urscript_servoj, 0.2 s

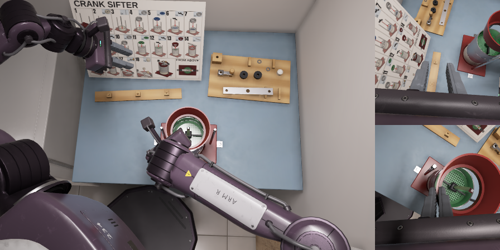R joints 102 -1 -108 112 -57 -17 -65, 346 141 237, 25 32 -91, 97 -11 23, 4. L joints 125 118 -115 126 -68 6 -113, 401 377 310, 52 -36 -78, -57 -82 0, 29. Torso joints 906. Base. Camera 272 -22 1109, 16 18 -97, 75 -66 0
servoj([1.7751, -0.0125, -1.8802, 1.9589, -0.9963, -0.2927, -1.1431]) # right
rq_move(246) # right
servoj([2.1800, 2.0575, -2.0140, 2.1970, -1.1900, 0.1122, -1.9664]) # left
rq_move(187) # left
set_torso([0.906])
set_base([0.000, 0.000, 0.0000])

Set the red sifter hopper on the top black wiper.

servoj([1.7407, -0.0198, -1.9206, 1.9400, -0.9594, -0.3324, -1.1697]) # right
rq_move(254) # right
set_base([0.000, 0.000, 0.0001])
